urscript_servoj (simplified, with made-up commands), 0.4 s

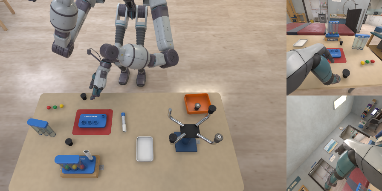R joints 94 17 -14 130 3 -76 106, 738 -128 596, 75 64 17, 59 -76 27, 119, tips 21 -14 152, 30 130 154, 6 130 155. L joints 85 20 -46 107 24 -86 84, 825 -63 74, 18 -51 -84, -94 -33 0, 37, tips 21 -19 153, 21 -98 155, 9 -54 93. Torso joints 282. Base. Camera 1459 322 1019, -56 -8 -82, -13 99 -1
right: servoj([1.6373, 0.2988, -0.2488, 2.2614, 0.0445, -1.3346, 1.8446])
right: rq_move(0)
right: set_thumb([0.021, -0.014, 0.152])
right: set_index([0.030, 0.130, 0.154])
right: set_middle([0.006, 0.130, 0.155])
left: servoj([1.4894, 0.3486, -0.7958, 1.8742, 0.4157, -1.4964, 1.4657])
left: rq_move(176)
left: set_thumb([0.021, -0.019, 0.153])
left: set_index([0.021, -0.098, 0.155])
left: set_middle([0.009, -0.054, 0.093])
set_torso([0.282])
set_base([0.000, 0.000, 0.0000])

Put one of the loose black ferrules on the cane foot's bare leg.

right: servoj([1.6390, 0.2984, -0.2493, 2.2604, 0.0448, -1.3354, 1.8442])
left: servoj([1.5028, 0.3287, -0.8080, 1.9048, 0.4086, -1.5448, 1.4913])
left: rq_move(174)
left: set_thumb([0.021, -0.018, 0.153])
